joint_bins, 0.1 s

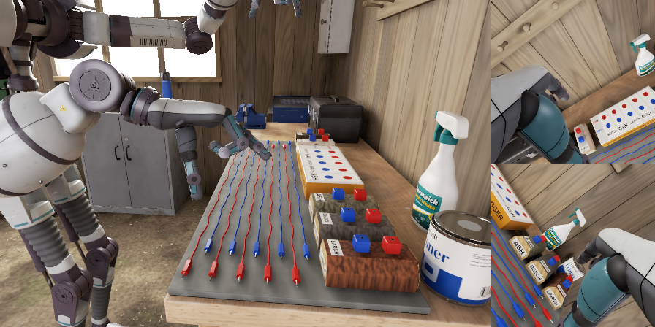R joints 15 36 3 119 30 -59 -11, 675 -387 187, 50 -20 -84, 83 38 41, 85, tips 21 -14 152, 22 129 153, 8 54 93. L joints 91 34 -50 96 55 -103 45, 747 146 517, 0 0 -100, -100 0 0, 86, tips 22 14 152, 22 -129 153, 8 -55 93. Torso joints 566. Base. Camera 749 -879 377, -9 94 -33, 100 9 0

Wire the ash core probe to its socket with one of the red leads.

124 129 130 125 126 118 134 184 128 128 128 128 128 128 128 128 128 127 128 128 128 128 129 128 183 128 128 128 128 128 128 128 128 128 129 128 128 128
